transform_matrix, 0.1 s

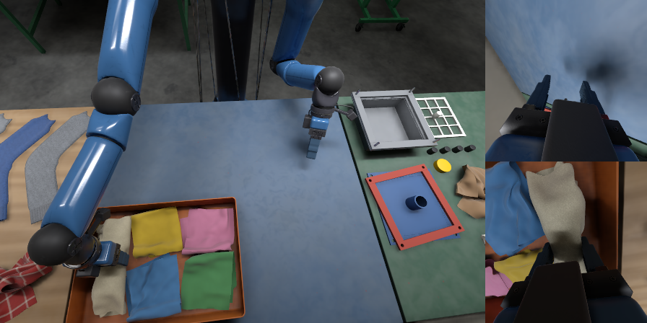R 760 -305 39, 16 1 -99, 6 -100 0, 56. L 420 279 60, 57 0 -82, -77 35 -54, 60. Base. Camera 738 10 704, -39 5 -92, 0 100 6
right matrix: 0.986 0.059 0.158 0.760 0.059 -0.998 0.007 -0.305 0.159 0.002 -0.987 0.039; gripper: 0.056
left matrix: -0.285 -0.768 0.574 0.420 -0.937 0.350 0.004 0.279 -0.204 -0.536 -0.819 0.060; gripper: 0.060
base: 0.000 0.000 0.000

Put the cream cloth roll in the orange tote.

right matrix: 0.986 0.059 0.159 0.760 0.059 -0.998 0.007 -0.310 0.159 0.002 -0.987 0.035; gripper: 0.055
left matrix: -0.285 -0.768 0.574 0.420 -0.937 0.350 0.004 0.279 -0.204 -0.537 -0.819 0.060
